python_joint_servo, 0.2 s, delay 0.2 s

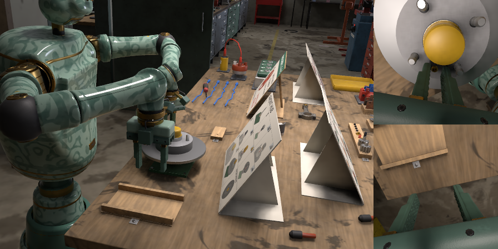R joints 109 67 -95 114 -121 114 -71, 429 -325 210, 1 0 -100, 99 -16 1, 56. L joints 101 31 -100 114 -120 98 -1, 409 98 130, 0 1 -100, -81 -58 0, 18. Torso joints 340. Base. Camera 595 -1159 684, -9 92 -39, 99 11 4
right.servo_j([1.904, 1.161, -1.666, 1.991, -2.118, 1.990, -1.234])
right.gripper.move(0.056)
left.servo_j([1.756, 0.533, -1.750, 1.986, -2.095, 1.707, -0.019])
left.gripper.move(0.018)
torso.move(0.340)
base.move(0.000, 0.000, 0.000)

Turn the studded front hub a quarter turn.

right.gripper.move(0.055)
left.servo_j([1.692, 0.533, -1.670, 2.032, -2.167, 1.799, 0.588])
